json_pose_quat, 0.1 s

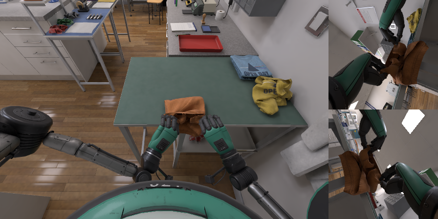R 365 -164 956, 94 5 -33, 23 62 75, 0, tips 14 47 121, 22 57 125, 4 54 123, -12 52 122, -28 55 109. L 363 -21 957, 94 -6 -33, -20 68 -71, 0, tips 16 -43 122, 22 -59 126, 4 -56 124, -12 -51 122, -28 -53 109. Base. Head 0 52. Camera 86 0 1416, 60 0 -80, 0 -100 0
{"right": {"position": [0.365, -0.164, 0.956], "rotation": [0.513, 0.342, 0.740, 0.270], "gripper": 0.000, "thumb": [0.014, 0.047, 0.121], "index": [0.022, 0.057, 0.125], "middle": [0.004, 0.054, 0.123], "ring": [-0.012, 0.052, 0.122], "little": [-0.028, 0.055, 0.109]}, "left": {"position": [0.363, -0.021, 0.957], "rotation": [0.521, -0.311, 0.753, -0.253], "gripper": 0.000, "thumb": [0.016, -0.043, 0.122], "index": [0.022, -0.059, 0.126], "middle": [0.004, -0.056, 0.124], "ring": [-0.012, -0.051, 0.122], "little": [-0.028, -0.053, 0.109]}, "base": [0.000, 0.000, 0.000], "head": [0.000, 0.908]}

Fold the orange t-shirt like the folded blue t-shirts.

{"right": {"position": [0.363, -0.164, 0.956], "thumb": [0.017, 0.055, 0.118], "index": [0.021, 0.047, 0.121], "middle": [0.005, 0.054, 0.122], "ring": [-0.012, 0.054, 0.122], "little": [-0.028, 0.056, 0.109]}, "left": {"thumb": [0.019, -0.062, 0.113], "index": [0.020, -0.041, 0.119], "middle": [0.004, -0.051, 0.122]}}
